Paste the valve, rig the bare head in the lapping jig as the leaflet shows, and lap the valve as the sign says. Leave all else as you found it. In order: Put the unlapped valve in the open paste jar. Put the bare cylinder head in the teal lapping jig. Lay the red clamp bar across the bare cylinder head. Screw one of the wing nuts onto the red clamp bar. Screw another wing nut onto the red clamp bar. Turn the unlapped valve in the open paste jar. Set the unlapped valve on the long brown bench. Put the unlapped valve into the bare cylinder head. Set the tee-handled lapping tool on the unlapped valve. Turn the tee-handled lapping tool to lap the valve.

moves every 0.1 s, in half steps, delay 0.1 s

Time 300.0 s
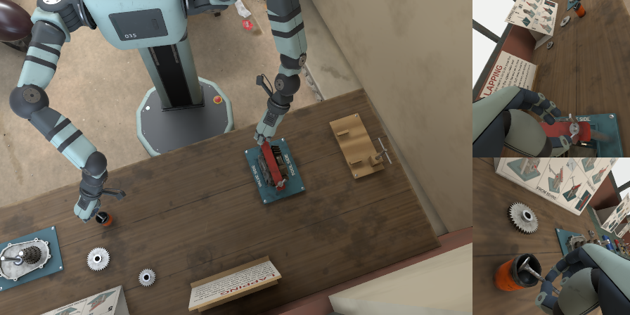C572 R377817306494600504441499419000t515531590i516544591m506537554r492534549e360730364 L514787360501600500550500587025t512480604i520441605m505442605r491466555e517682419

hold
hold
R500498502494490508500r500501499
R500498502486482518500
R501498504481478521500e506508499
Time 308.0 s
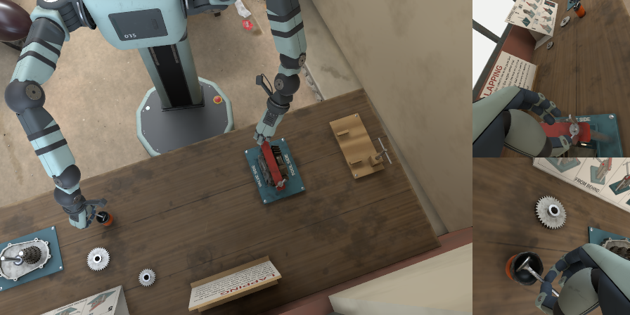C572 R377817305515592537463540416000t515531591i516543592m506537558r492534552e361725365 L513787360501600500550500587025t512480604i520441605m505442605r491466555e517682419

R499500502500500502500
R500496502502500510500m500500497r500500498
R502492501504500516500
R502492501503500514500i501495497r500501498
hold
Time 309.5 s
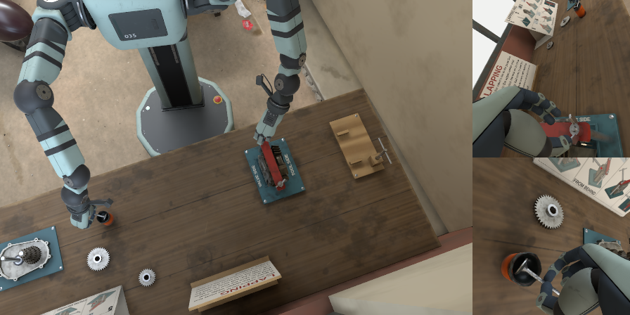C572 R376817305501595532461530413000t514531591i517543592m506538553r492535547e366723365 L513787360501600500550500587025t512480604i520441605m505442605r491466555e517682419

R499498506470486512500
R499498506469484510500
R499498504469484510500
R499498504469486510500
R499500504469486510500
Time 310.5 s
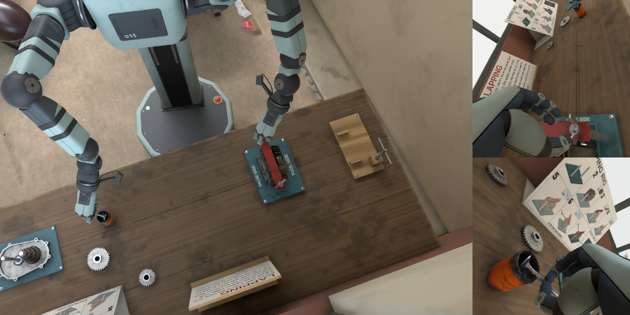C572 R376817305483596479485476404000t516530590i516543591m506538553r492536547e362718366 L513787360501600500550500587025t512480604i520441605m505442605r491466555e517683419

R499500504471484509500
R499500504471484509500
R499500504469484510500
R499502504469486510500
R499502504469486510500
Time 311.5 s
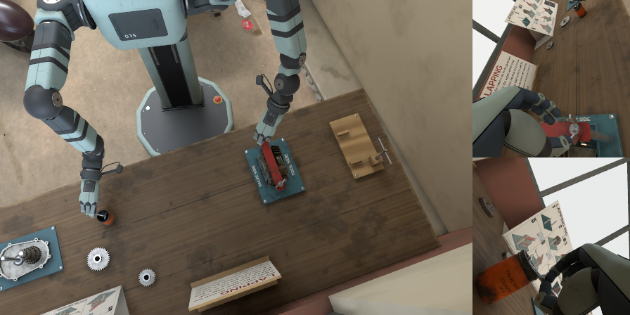C572 R376816304482566427518429432000t516530590i516543591m506538553r492536546e371733363 L513787360501600500550500587025t512480604i520441605m505442605r491466555e517682419

R499498502471486509500
R499498502483492506500t499505499
R499500502492496502500
R499500502
R499500502500500500500
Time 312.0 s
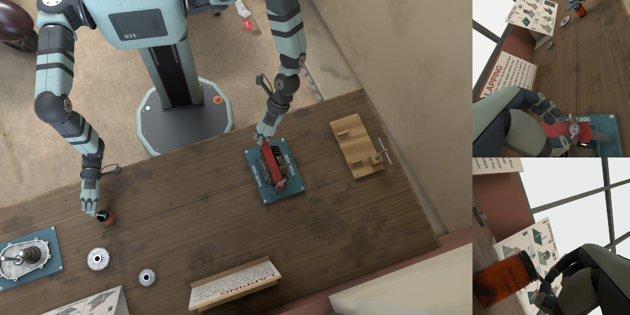C572 R376816304485554417526422444000t515530591i516543591m506538553r492536546e372738363 L513787360501600500550500587025t512480604i520441605m505442605r491466555e517682419

Rt500504498i501497498
Rt500501499i500499499
Rt500499500i500501500
hold
Rt500498500i500501500
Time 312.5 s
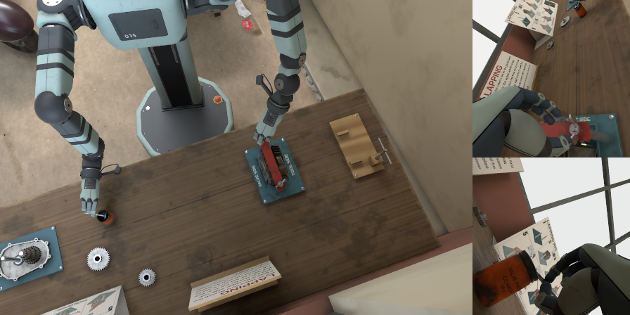C572 R376816304485555418526422443000t515530591i516544591m506538553r492536546e373739363 L513787360501600500550500587025t512480604i520441605m505442605r491466555e517682419

Ri500501500
Rt500496500i499503500
Rt500494500i499509500m500499503r500499502
R499498502i499509500m500500505r500498505
Rt500498499r500498506
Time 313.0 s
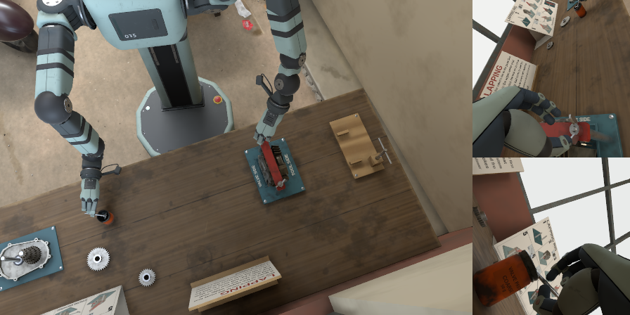C572 R376816304485555418526422443007t515524591i515551591m506537556r492535548e372739363 L513787360501600500550500587025t512480604i520441605m505442605r491466555e517682419

Rm500500505r500498505
Rt500501500m499500504r500499504
R499498502501502498500m499499504r500500503
R498498500512506489500
R498500500522512482500
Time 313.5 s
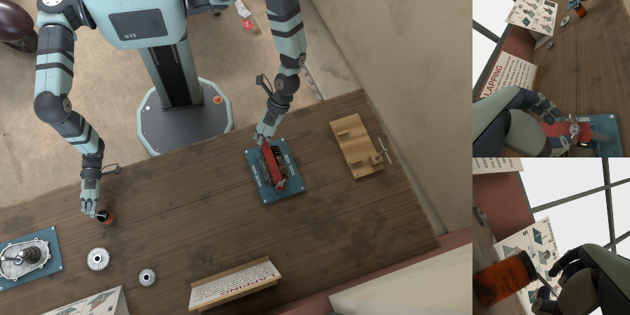C572 R376816304485556418525422442008t515525591i515554591m505537561r492534555e372738363 L513787360501600500550500587025t512480604i520441605m505442605r491466555e517682419

R498498499528516481500
R498498499531518482500
R498496499531516482500
R498496499531514484500
R498498499534514486500
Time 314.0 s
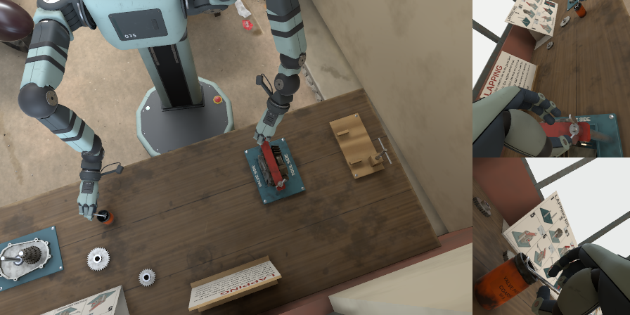C572 R376816304486577438503437422008t515525591i515554591m505536562r492534555e367729364 L513787360501600500550500587025t512480604i520441605m505442605r491466555e517682419

R498498500534516486500
R498496500534516486500
R498496499534514486500
R495498497534512487500
R498498499534512487500
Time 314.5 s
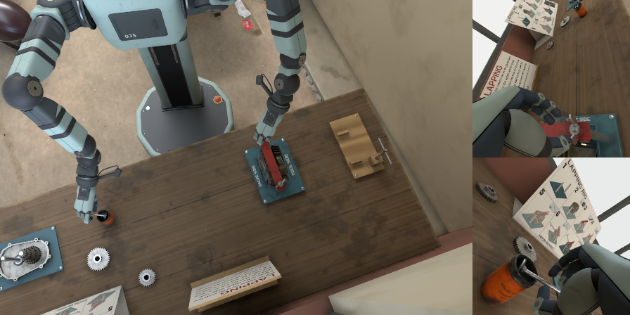C572 R376817304491594468485467407008t515525591i515554591m505536562r492534555e361719366 L513787360501600500550500587025t512480604i520441605m505442605r491466555e517682419

R498498499532514488500
R498498499534514486500
R496498499534514486500
R498498499534514486500
R496500499534512487500
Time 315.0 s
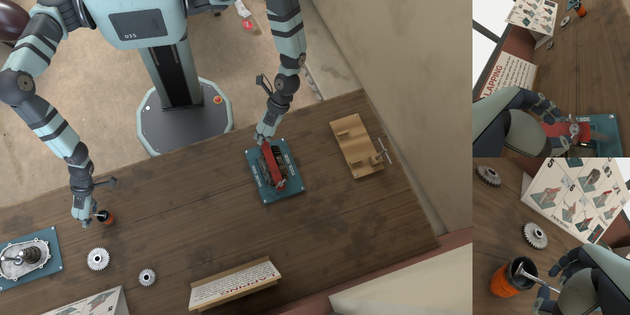C572 R376817304501600498471498404008t515525591i515554591m505536562r492534555e358717367 L513787360501600500550500587025t512480604i520441605m505442605r491466555e517682419

R496500501534512487500
R498500500534512489500
R498500500534512489500
R498502500534512489500
R499500502533512490500
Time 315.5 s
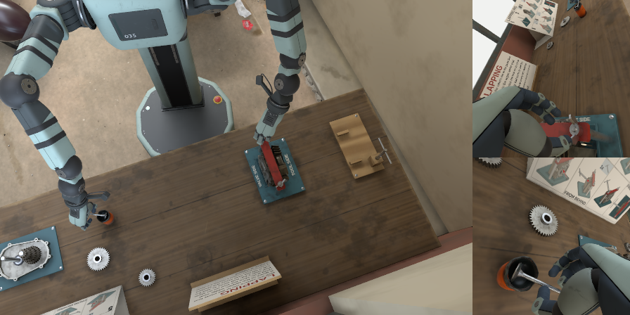C572 R376817304511596525463527411008t515525591i515554591m505536562r492534555e360719366 L513787360501600500550500587025t512480604i520441605m505442605r491466555e517682419

R499500504521508493500
hold
hold
hold
R501500504500488500500
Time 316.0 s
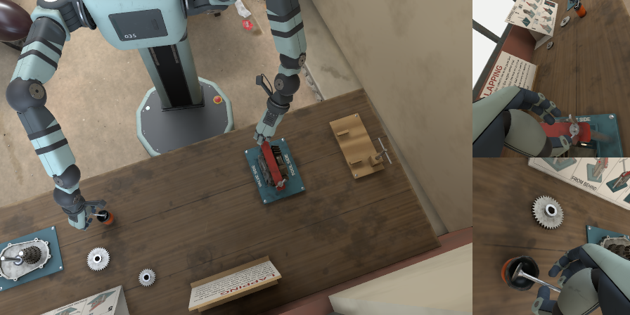C572 R376817305517592536460539417008t515525591i515554591m505536562r492534555e362723365 L513787360501600500550500587025t512480604i520441605m505442605r491466555e516682419

R503502503500476502500
R503502503500472502500
R503502505500474500500
R501500504500482500500
hold
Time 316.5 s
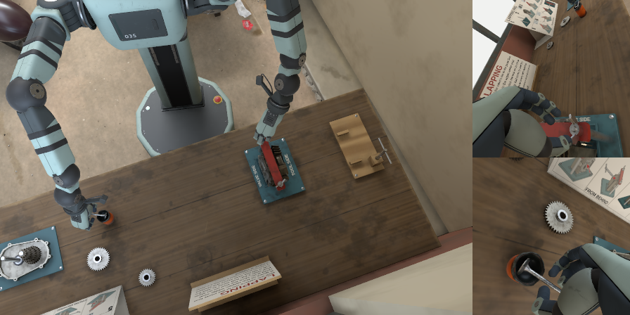C572 R377818305509592539477540411008t515525591i515554591m505536562r492534555e363723365 L513787360501600500550500587025t512480604i520441605m505442605r491466555e517682419

R499498502
Rt500501500i500499500
Rt500504500i500495501
hold
Ri500495500
Rt500502500i501494500
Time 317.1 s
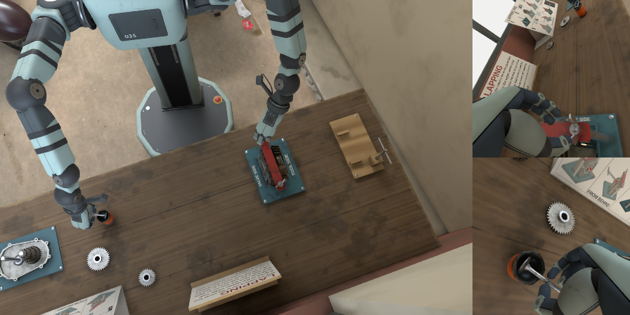C572 R377818305508592539478539411003t515528591i515550592m505536562r492534555e363723365 L513787360501600500550500587025t512480604i520441605m505442605r491466555e517682419

Ri501494500
Rt500503500i501494500
Rt499503500i500496499
Rt500500499i500498499
Rt500502498i500497497m500500499r500500499
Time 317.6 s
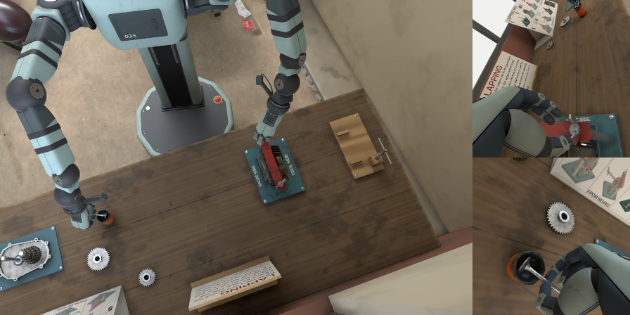C572 R377818305508592539478539411000t514530591i516545593m505536562r492534555e363723365 L513787360501600500550500587025t512480604i520441605m505442605r491466555e517682419

Rt501504497i501495496m501500497r500500497
Ri501495497
Rt501505498m500500497
Rm500500497r500500498
R499498502r500500498
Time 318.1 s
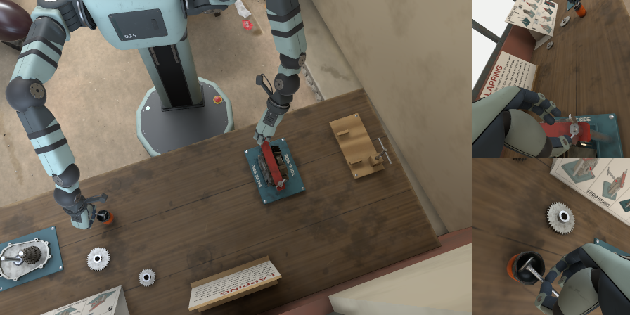C572 R377818305508592539478539411000t515530590i516543591m505536559r492534552e363723365 L513787360501600500550500587025t512480604i520441605m505442605r491466555e517682419

R500494502500500508500m500500497r500500498
R502492500502500516500
R502492501501500514500t500504498m500500497r500500498
hold
hold
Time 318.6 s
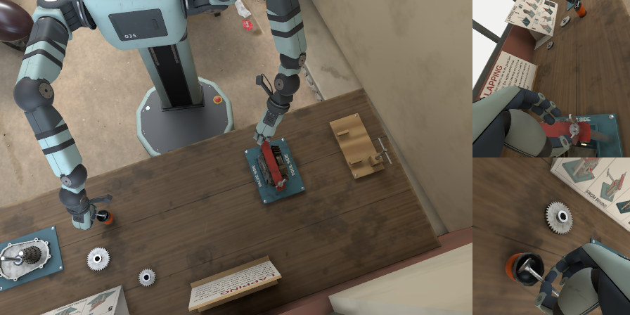C572 R377817305500592540475538411000t515530590i516543591m506536555r492534549e367723365 L514787360501600500550500587025t512480604i520441605m505442605r491466555e516682419

Rm500501499r500501498
R497500503498498500500
R499498502487494505500
R501496504476488510500
R501494506469486510500m500501499r499501499
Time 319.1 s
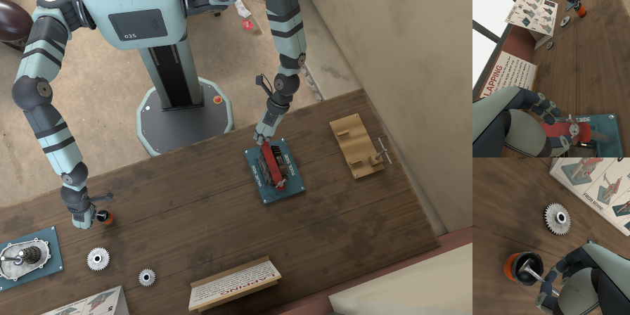C572 R377817305495595532477530407000t515530590i516543591m506537553r492535547e367720365 L513787360501600500550500587025t512480604i520441605m505442605r491466555e517682419

R499496506469486508500
R497498505470486503500
R497498503470484503500
R499498502468484504500
R499498504468484504500
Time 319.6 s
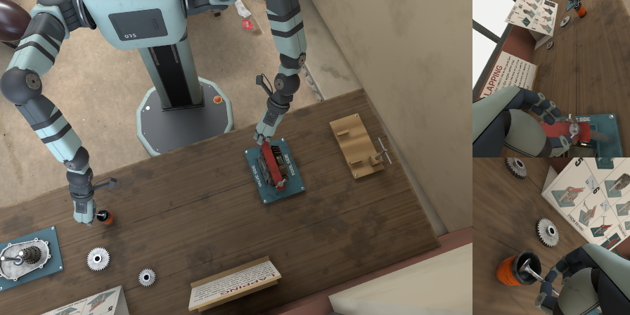C572 R377816305488599503490502401000t515530590i516543591m506538552r491536546e363714367 L513787360501600500550500587025t512480604i520441605m505442605r491466555e517682419

R499498504468484504500
R497498505468484504500
R499500504470484503500e489512497
R499500502470484503500
R499500502468484504500
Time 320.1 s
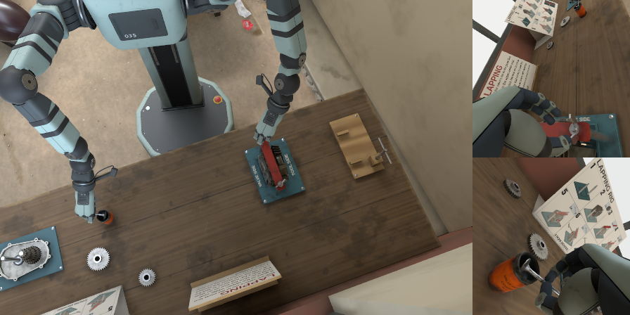C572 R377816304486596477503477403000t515530590i516543592m506538552r491536546e361714367 L513787360501600500550500587025t512480604i520441605m505442605r491466555e517682419

R497500505468484504500
R499500504470484503500
R499498502470484503500
R499500504468484504500
R499500504468484504500
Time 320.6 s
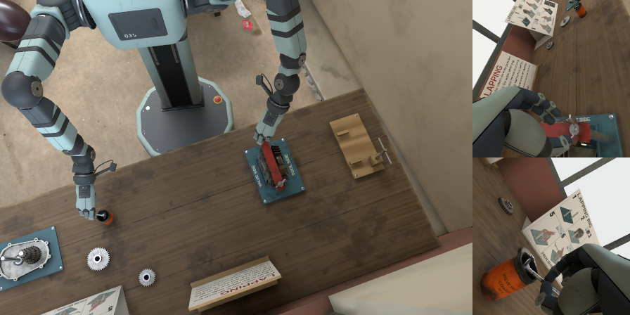C572 R377816304488586450517452414000t515530590i516543592m506538552r491536546e362718366 L513787360501600500550500587025t512480604i520441605m505442605r491466555e517682419

R499500504468484506500
R499498502468484506500
R499500502470484503500
R499500502470484503500
R499500502470484503500
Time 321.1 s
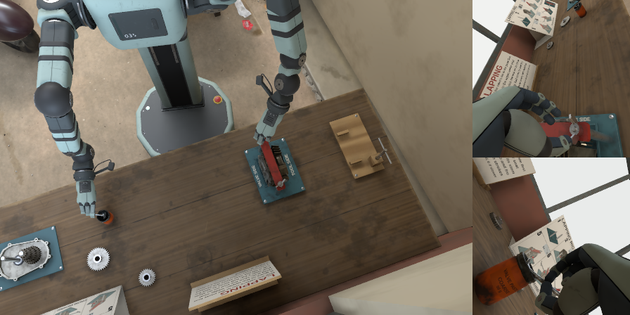C572 R376815303494568427530432434000t515530590i516543592m506538552r491536546e377729364 L513787360501600500550500587025t512480604i520441605m505442605r491466555e517682419

R499498504470484503500
R499498504480490503500
R499498502492496500500
hold
R499500502
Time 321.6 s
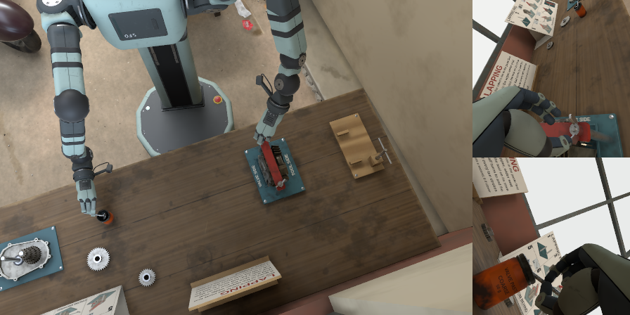C572 R377814303500555416537422449000t515530590i516543592m506538552r491536546e384739365 L513787360501600500550500587025t512480604i520441605m505442605r491466555e517682419

hold
hold
Rt500502499i500498499
Rt500499500i500499500
Ri500501500
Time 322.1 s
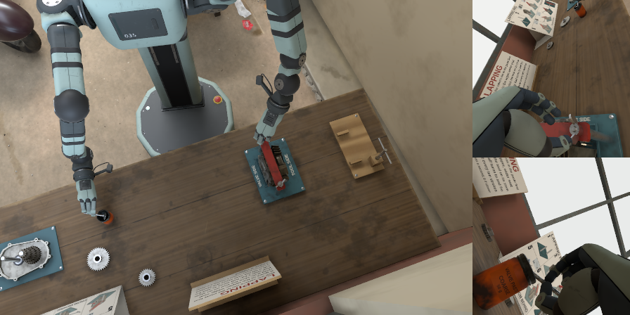C572 R377815303499555416537422449000t515530590i516543592m506538552r491536546e384740365 L513787360501600500550500587025t512480604i520441605m505442605r491466555e517682419

Rt500499500
Rt500499500i500502500
Rt500497500i499504500m500499502r500499502
Rt500494500i499509500m500499505r500499504
Rt500494501i499509500m500500506r500500505
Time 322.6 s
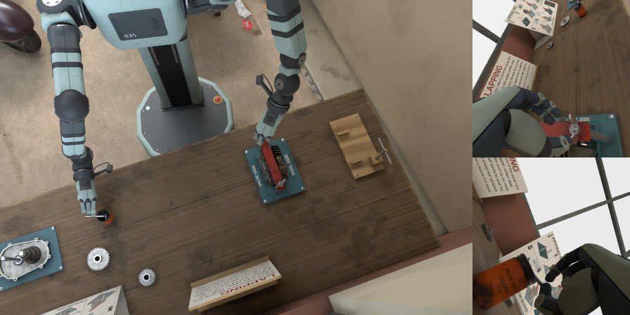C572 R377815303499555416537422449001t515528590i516546592m506538553r491535547e384740365 L513787360501600500550500587025t512480604i520441605m505442605r491466555e517682419

Rt500496500m500500505r501499505
Rt500499500m500500505r501499504
R498498500508504498500t500501500r500499504
R498500500519512495500m500499503r500499503
R496498499529516493500
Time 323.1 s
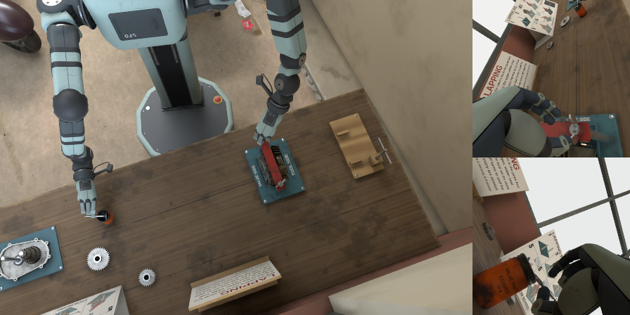C572 R377815303498558418535424445009t515524590i515554592m506537561r492534554e384739365 L513787360501600500550500587025t512480604i520441605m505442605r491466555e517682419

R496498501533518492500
R498498500533518494500
R500498498533518492500
R498498499533516492500
R498498499535516491500
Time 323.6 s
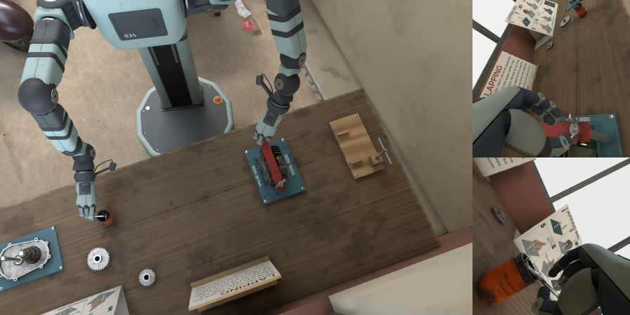C572 R377816303492579439520441421008t515524591i515554592m506536562r492533555e369724364 L513787360501600500550500587025t512480604i520441605m505442605r491466555e517682419

R498498500535516491500
R498496499535516491500
R498498499533516492500
R500498498533516492500
R500500498535516491500
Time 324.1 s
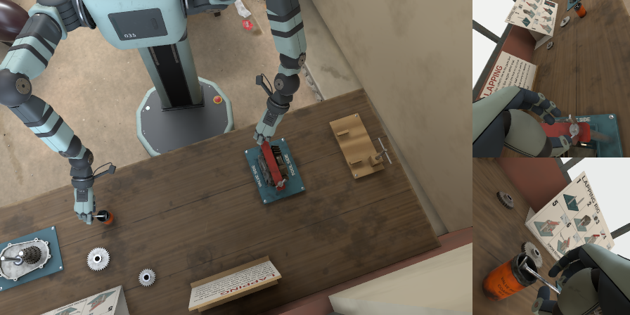C572 R377816303492594467504467406008t515524591i515554592m506536562r492533555e356717367 L513787360501600500550500587025t512480604i520441605m505442605r491466555e517682419

R498498499535516493500
R498498500535516493500
R498500500535514491500
R498500500535514491500
R498500500535514491500
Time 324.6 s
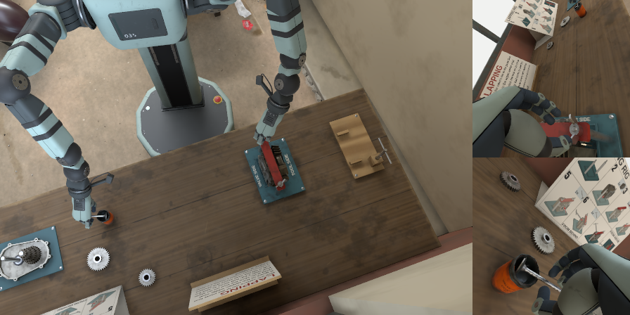C572 R376816304496600499489499401008t515524591i515554592m506536562r492533555e356716367 L513787360501600500550500587025t512480604i520441605m505442605r491466555e517682419

R498500500535514491500
R498502499535514491500
R498502500535514491500
R499502502535512493500
R499500504527510493500
